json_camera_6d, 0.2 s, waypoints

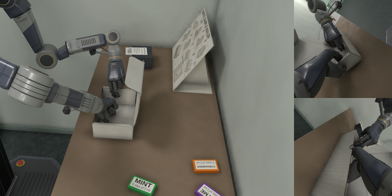R -153 90 1289, 39 72 58, 7 -65 76, 48, tips 13 18 124, 21 79 124, 6 83 125, -10 41 65, -21 39 58. L -135 -32 1389, 18 80 57, 6 -59 81, 14, tips 18 -48 120, 23 -78 126, 5 -76 126, -10 -40 64, -21 -39 57. Base. Camera 895, 4 -78 -62
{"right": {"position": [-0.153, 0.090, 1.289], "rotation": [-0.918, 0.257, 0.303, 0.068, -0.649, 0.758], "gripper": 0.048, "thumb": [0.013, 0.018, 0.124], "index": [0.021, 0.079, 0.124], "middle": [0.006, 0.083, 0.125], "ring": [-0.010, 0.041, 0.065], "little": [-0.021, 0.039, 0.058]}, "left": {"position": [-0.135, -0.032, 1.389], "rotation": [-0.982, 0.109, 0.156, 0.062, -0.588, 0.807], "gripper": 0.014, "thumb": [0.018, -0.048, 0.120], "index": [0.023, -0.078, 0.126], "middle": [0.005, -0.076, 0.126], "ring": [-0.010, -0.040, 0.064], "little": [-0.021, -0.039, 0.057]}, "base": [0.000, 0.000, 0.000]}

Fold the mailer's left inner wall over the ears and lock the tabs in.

{"right": {"position": [-0.154, 0.104, 1.294], "rotation": [-0.921, 0.260, 0.291, 0.068, -0.628, 0.775], "gripper": 0.055, "thumb": [0.015, 0.012, 0.124], "index": [0.024, 0.081, 0.125], "middle": [0.006, 0.082, 0.125], "ring": [-0.010, 0.041, 0.065], "little": [-0.021, 0.040, 0.058]}, "left": {"position": [-0.133, -0.033, 1.388], "rotation": [-0.982, 0.111, 0.150, 0.071, -0.520, 0.851], "gripper": 0.000, "thumb": [0.021, -0.076, 0.104], "index": [0.022, -0.069, 0.124], "middle": [0.005, -0.054, 0.119], "ring": [-0.010, -0.040, 0.061], "little": [-0.020, -0.040, 0.056]}, "base": [0.001, 0.000, 0.001]}
